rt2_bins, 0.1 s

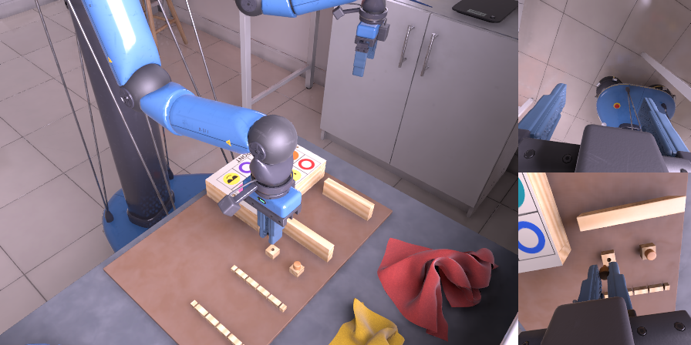R 490 -329 828, 0 0 -100, 96 -29 0, 12. L 481 300 855, 0 0 -100, 0 -100 0, 94. Base. Camera 702 -821 1490, -31 65 -69, 90 43 0

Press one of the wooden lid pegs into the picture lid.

0 111 138 132 128 128 128 254 128 128 128 128 128 128 0 128 128 128
